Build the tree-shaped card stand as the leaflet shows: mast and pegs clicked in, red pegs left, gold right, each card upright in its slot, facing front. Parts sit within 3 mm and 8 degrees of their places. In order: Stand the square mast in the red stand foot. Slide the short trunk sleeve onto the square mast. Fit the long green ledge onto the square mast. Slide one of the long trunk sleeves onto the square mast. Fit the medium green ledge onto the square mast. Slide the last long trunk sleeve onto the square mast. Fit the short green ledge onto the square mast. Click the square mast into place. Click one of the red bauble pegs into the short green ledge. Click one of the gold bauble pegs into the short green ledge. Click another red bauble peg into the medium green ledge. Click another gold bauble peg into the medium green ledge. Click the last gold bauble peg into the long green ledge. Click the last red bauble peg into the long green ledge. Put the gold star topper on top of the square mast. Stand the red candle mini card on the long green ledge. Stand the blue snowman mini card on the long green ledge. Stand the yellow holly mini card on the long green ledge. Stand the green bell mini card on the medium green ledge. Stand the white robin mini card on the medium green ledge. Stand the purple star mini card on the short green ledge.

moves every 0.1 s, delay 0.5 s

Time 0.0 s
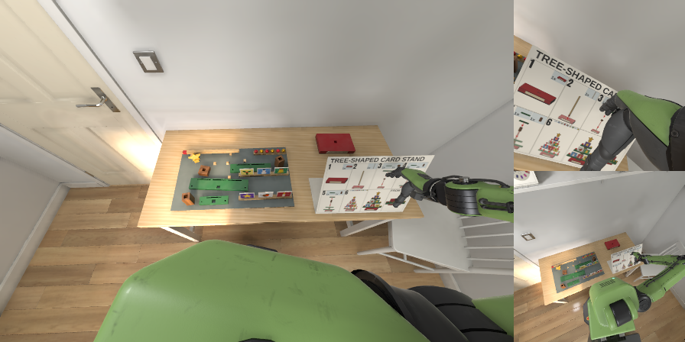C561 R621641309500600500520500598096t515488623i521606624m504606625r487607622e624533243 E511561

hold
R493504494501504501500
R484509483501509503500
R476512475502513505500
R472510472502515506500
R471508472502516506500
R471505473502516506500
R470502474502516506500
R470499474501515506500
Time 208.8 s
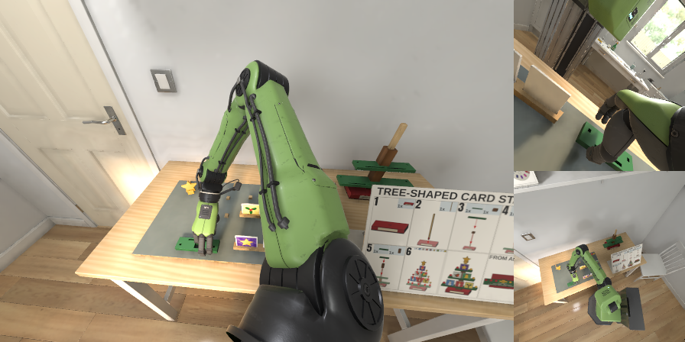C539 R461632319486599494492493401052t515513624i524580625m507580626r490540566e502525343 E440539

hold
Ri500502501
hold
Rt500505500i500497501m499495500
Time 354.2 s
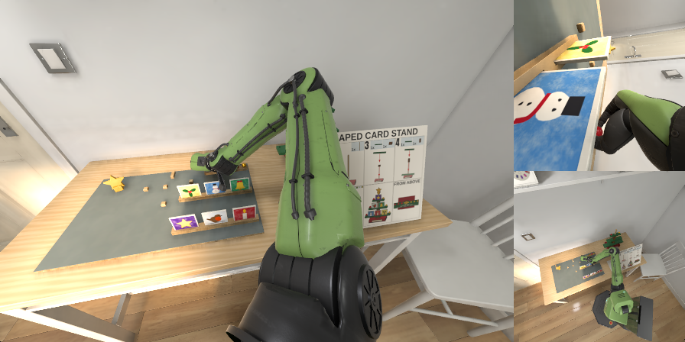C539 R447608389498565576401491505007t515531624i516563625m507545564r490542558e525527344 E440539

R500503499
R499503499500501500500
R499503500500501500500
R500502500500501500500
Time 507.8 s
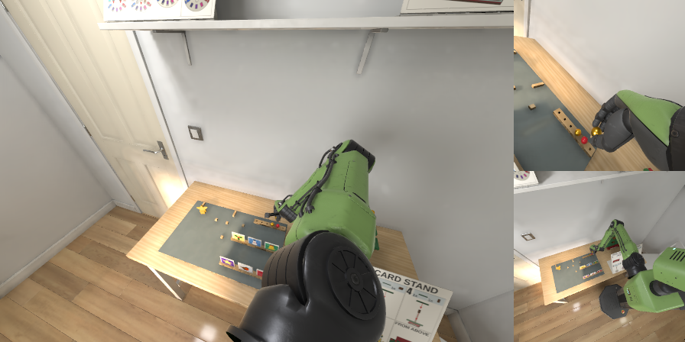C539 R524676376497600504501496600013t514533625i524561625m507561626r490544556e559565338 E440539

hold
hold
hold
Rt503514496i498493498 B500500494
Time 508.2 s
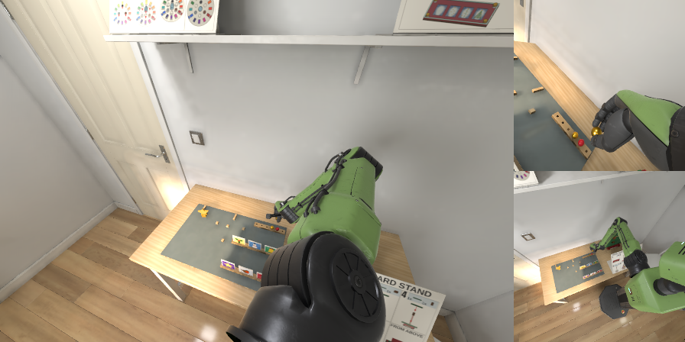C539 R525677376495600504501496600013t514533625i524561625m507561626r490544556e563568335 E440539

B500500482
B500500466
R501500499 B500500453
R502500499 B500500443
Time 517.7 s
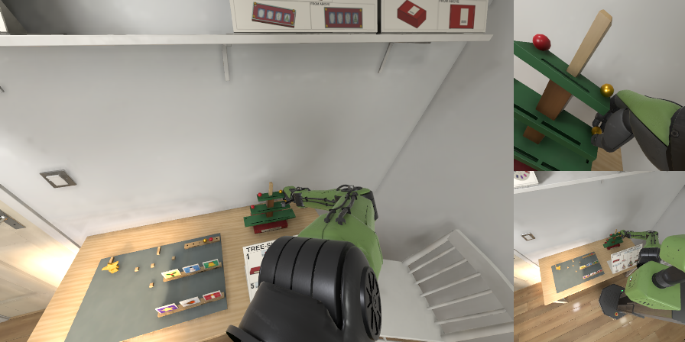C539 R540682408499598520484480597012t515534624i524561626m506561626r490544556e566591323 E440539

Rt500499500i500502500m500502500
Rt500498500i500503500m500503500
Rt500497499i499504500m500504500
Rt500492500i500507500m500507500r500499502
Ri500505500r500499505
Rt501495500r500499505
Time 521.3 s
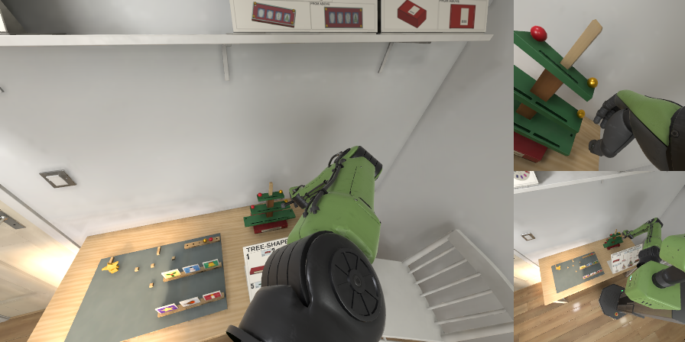C539 R549676393522596515493486599030t515524625i524569625m506570626r490540566e564569333 E440539

R479493487500497500500
hold
hold
hold
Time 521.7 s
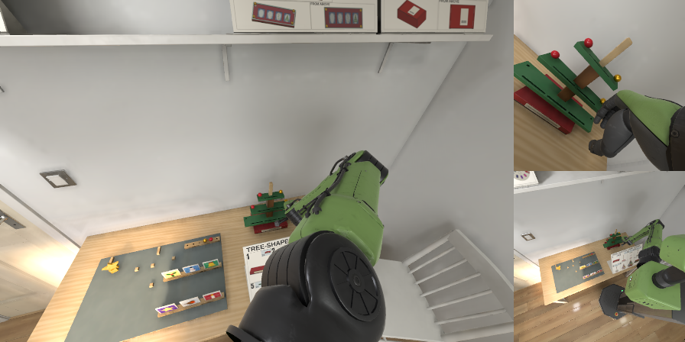C539 R539678374526596512485492599030t515524625i524569625m506570626r490540566e566570332 E440539

hold
hold
R499499500 B500500506
B500500518
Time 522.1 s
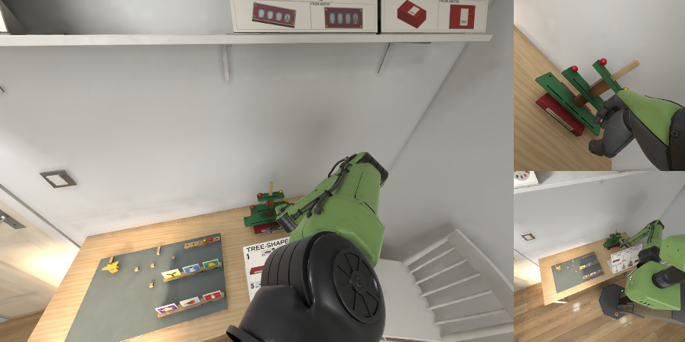C539 R531675370526596513481492598030t515524625i524569625m506570626r490540566e566570332 E440539

R499500500500500500500 B500500533
B500500546
R498500500 B500500556
B500500564
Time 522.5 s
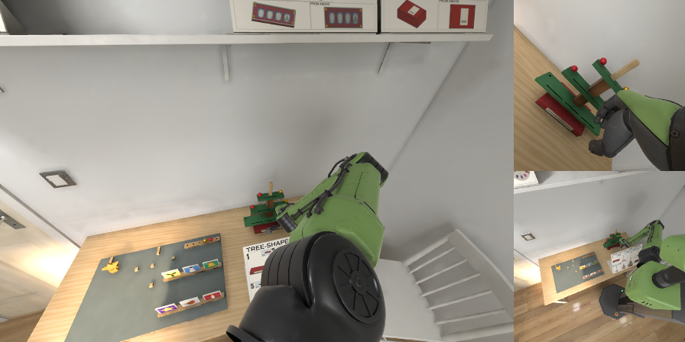C539 R531675370526596513481492598030t515524625i524569625m506570626r490540566e565570332 E440539

B500500570
B500500574
B500500576
B500500574
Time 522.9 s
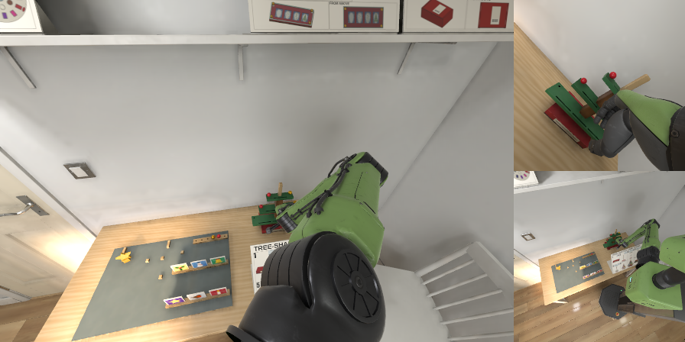C539 R531675370526596513481492598030t515524625i524569625m506570626r490540566e563570333 E440539

R499499500 B500500571
B500500565
B500500556
B500500546
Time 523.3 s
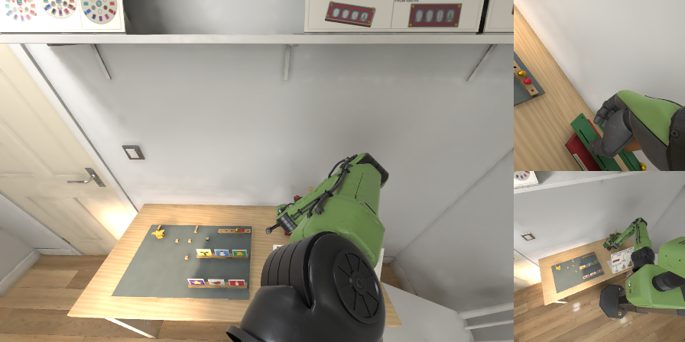C539 R531675370526596513481492598030t515524625i524569625m506570626r490540566e563571333 E440539

R501500499 B500500534
B500500521
R501500500
R502500500
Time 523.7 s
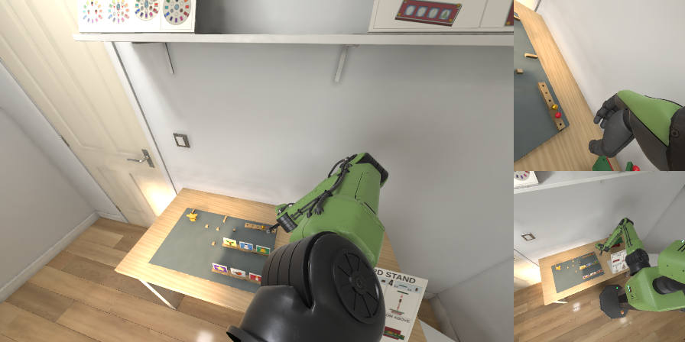C539 R531675370526596513481492598030t515524625i524569625m506570626r490540566e564570333 E440539

hold
hold
hold
hold
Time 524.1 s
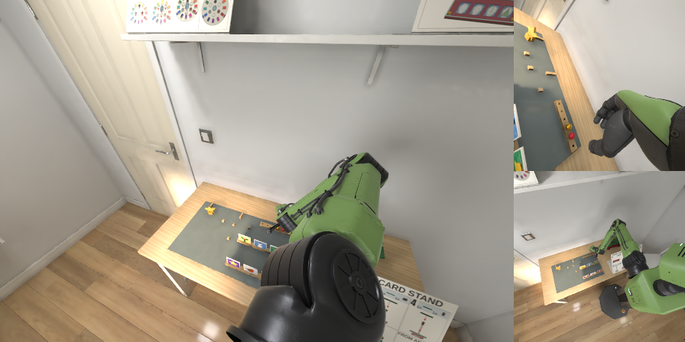C539 R531675370526596513481492598030t515524625i524569625m506570626r490540566e566570332 E440539

R500502500e500502500
R500508500e500509500
R500517500e502518498
R500524500e507529493
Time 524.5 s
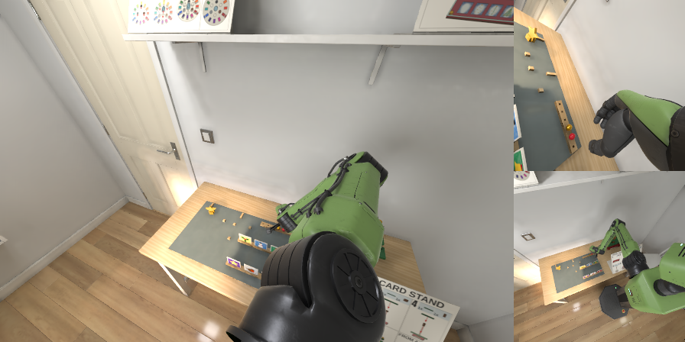C539 R531675370526596513482492598030t515524625i524569625m506570626r490540566e566570332 E440539

R499528500e511538487
R499526499e507532491
R500521499e500522500
R500520500e499519502
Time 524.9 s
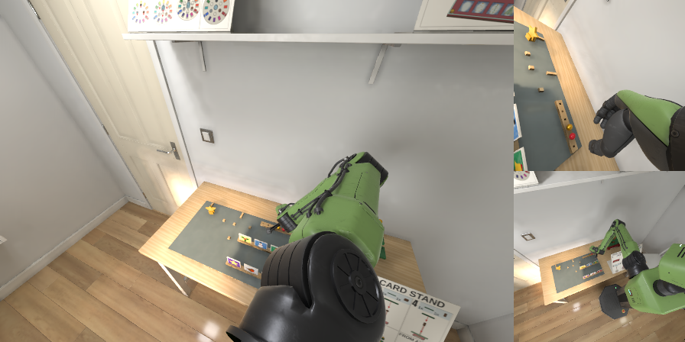C539 R532675370526596513481492598030t515524625i524569625m506570626r490540566e566572332 E440539

R499520500e499520501
R499518500e496515505
R500512500e487501515
Re489496512
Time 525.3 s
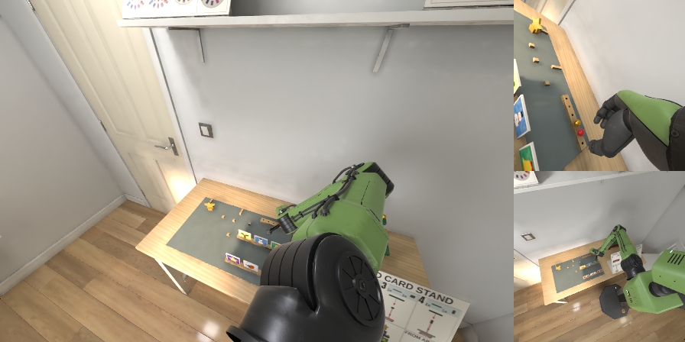C539 R531677370526596512482492598030t515524625i524569625m506570626r490540566e569576328 E440539

hold
hold
hold
hold
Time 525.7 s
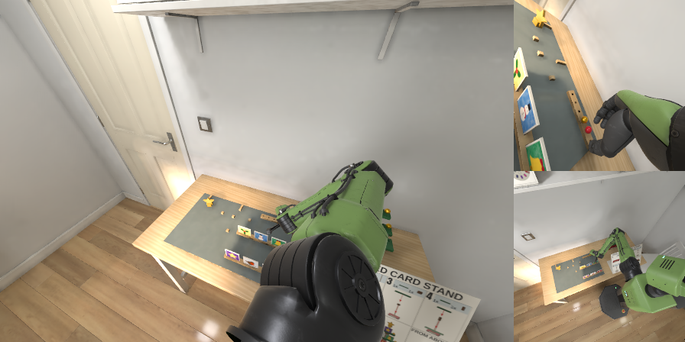C539 R531676370526596513482492598030t515524625i524569625m506570626r490540566e566572331 E440539

R499496516504502501500t500498500i500502500m500501500
R498491531507505502500
R499489537509506503500t500499500
R499488535508506503500
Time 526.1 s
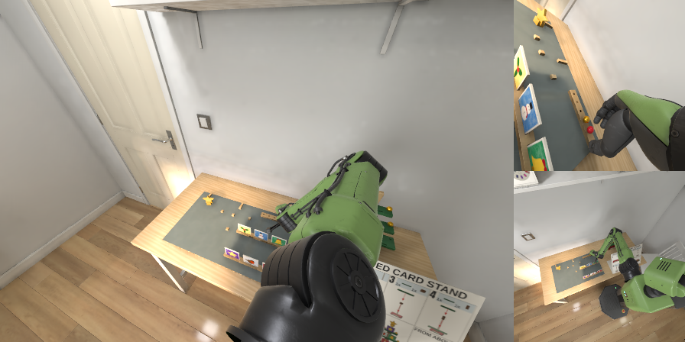C539 R531675370526596513481492598030t515524625i524569625m506570626r490540566e566570332 E440539

R499491521505504502500
R499496508
hold
hold
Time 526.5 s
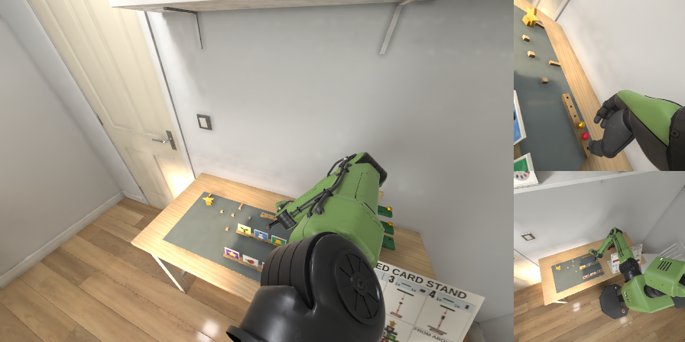C539 R531673378524595518486485598033t515523625i524571625m506570626r490540566e566571332 E440539

hold
R499499499500500500500
R498504499498498502500
R497513498493495505500
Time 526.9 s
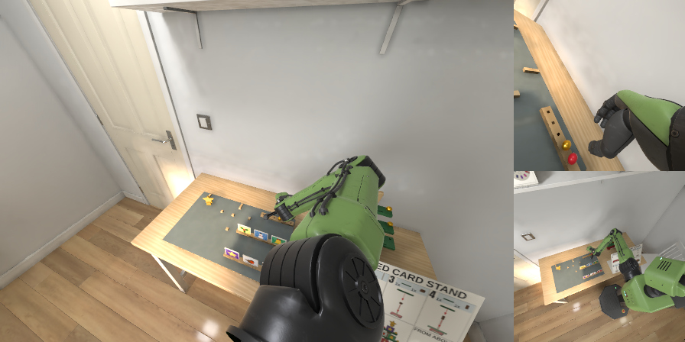C539 R531670386523595523491479597033t515523625i524571625m506571626r490540566e565573332 E440539

R499521500491493508500
R502524503491494510500
R503525505494496511500
R502528505497498510500
R500527504499499508500
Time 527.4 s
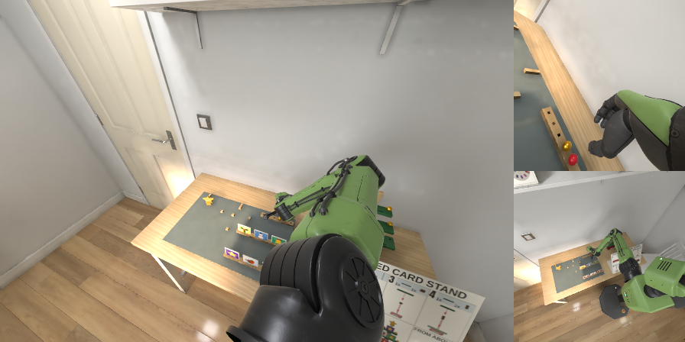C539 R530672386521596521489481598033t515523625i524571625m506571626r490540566e566573331 E440539

R499522503500500505500
R499517503
R499514502501500501500
R499509502500500501500
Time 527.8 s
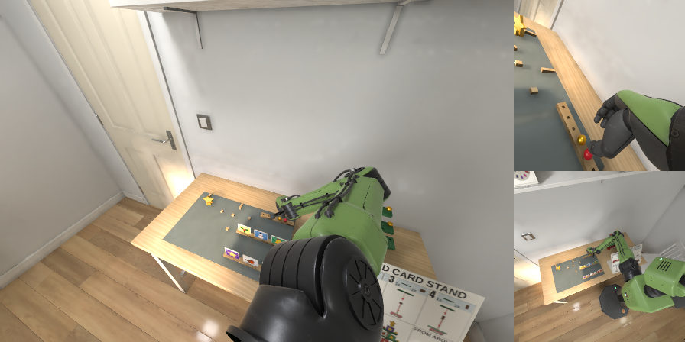C539 R531683387505599511484490598033t515523625i524571625m506571626r490540566e570585323 E440539

hold
hold
hold
hold
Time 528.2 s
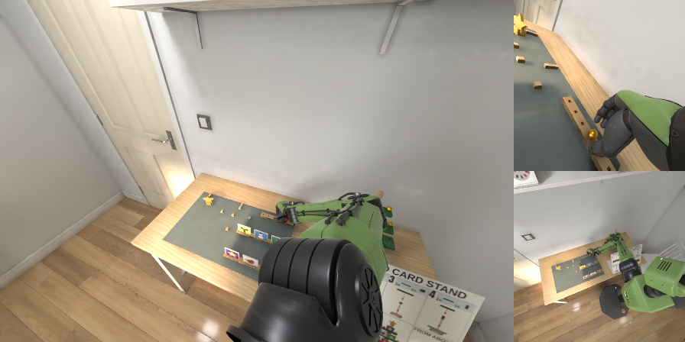C539 R531692387499599510484490598033t515523625i524571625m506571626r490540566e569597317 E440539

hold
R499500500
hold
hold
hold
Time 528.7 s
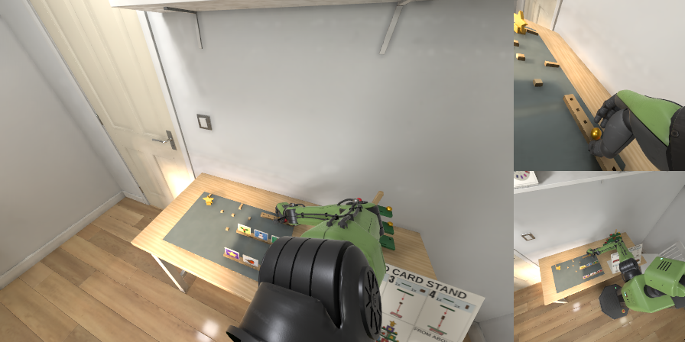C539 R530693388498599511484489598033t515523625i524571625m506571626r490540566e569598316 E440539

hold
R500500499
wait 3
Rt500506500i500495500m500494500
hold
Rt500506500i500494500m500494500
Rt500505500i500494500m500494500
Rt500504500i500494500m500494500
Rt500504500i500494500m500494500
Rt500499500i499494500m500498500
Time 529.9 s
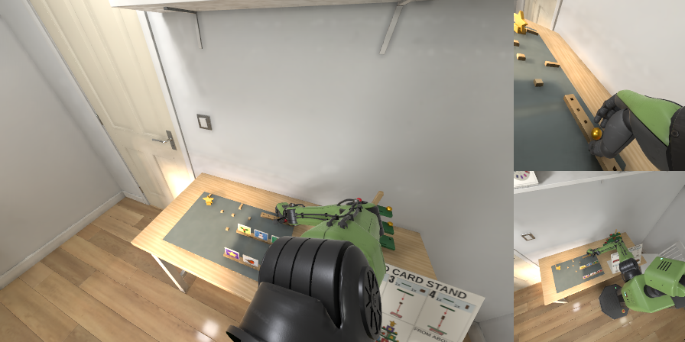C539 R530693388498599510484489598028t515525625i524569626m506568626r490540566e569598316 E440539

Rt500502499i499498500m500498499
Rt500508498i499498499m500496498r500500499
Rt501514496i499497498m500495497r500500497
Rt501512497m500495498
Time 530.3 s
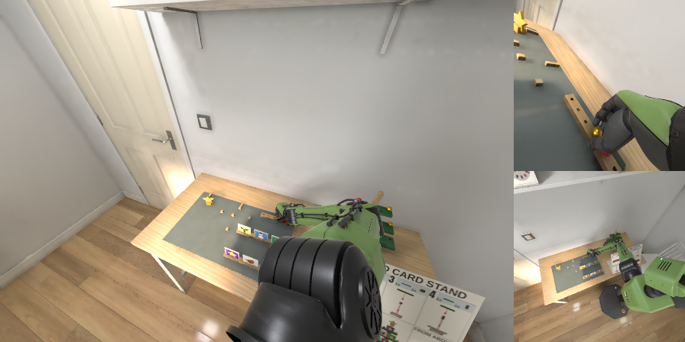C539 R530693388498599510484489598016t515530625i524562626m506561626r490540566e569598316 E440539

Ri499496498r500500497
Rr500500497
hold
Rr500500497
